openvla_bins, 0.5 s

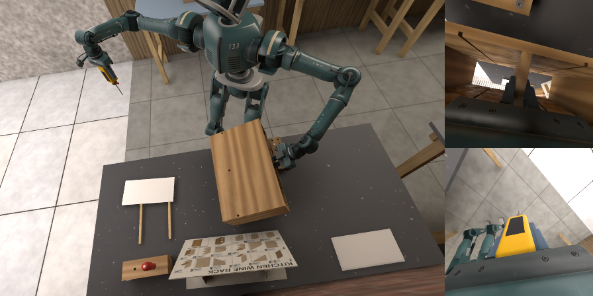R -576 -374 1168, 7 48 87, -89 -37 28, 42. L 208 81 1044, -66 46 60, 16 86 -49, 16. Base. Camera 1105, -8 -48 -87

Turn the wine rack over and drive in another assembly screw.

128 128 128 128 128 128 75 123 146 157 123 105 141 1 128 128 128
